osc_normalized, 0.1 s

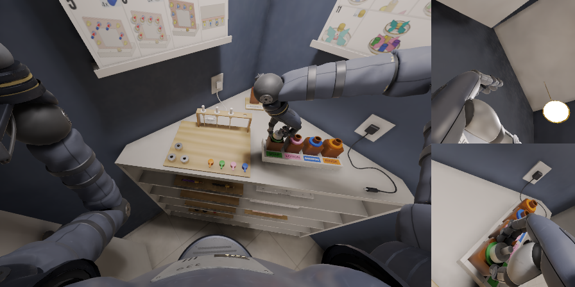R 486 -251 988, 0 2 -100, 7 -100 -2, 38, tips 15 20 124, 24 73 125, 6 73 126, -10 40 63, -22 39 58. L 344 220 1435, 32 -63 70, 20 -68 -71, 96, tips 15 12 123, 21 -106 124, 4 -106 125, -13 -107 122, -28 -104 102. Camera 126 -3 1393, 62 -3 -78, -4 -100 0

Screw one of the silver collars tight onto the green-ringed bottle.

[0.000, 0.000, 0.000, -0.002, -0.005, 0.332, 0.21, 0.000, 0.000, 0.000, 0.000, 0.000, 0.000, 0.000, 0.000, 0.000, 0.000, 0.000, 0.000, 0.000, 0.000, 0.000, 0.000, 0.000, 0.000, 0.000, 0.000, 0.000, -1.00, 0.000, 0.000, 0.000, 0.000, 0.000, 0.000, 0.000, 0.000, 0.000, 0.000, 0.000, 0.000, 0.000, 0.000, 0.000]
